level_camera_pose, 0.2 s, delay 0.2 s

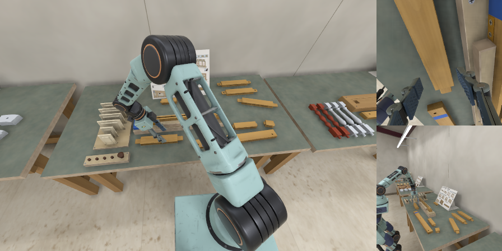R -140 659 447, 42 90 4, -8 -1 100, 66. Base. Camera 727, 0 79 61, 100 0 0
R465665362542590504492499600066 B500500500

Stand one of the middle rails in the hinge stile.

R465671362542591504492499600066
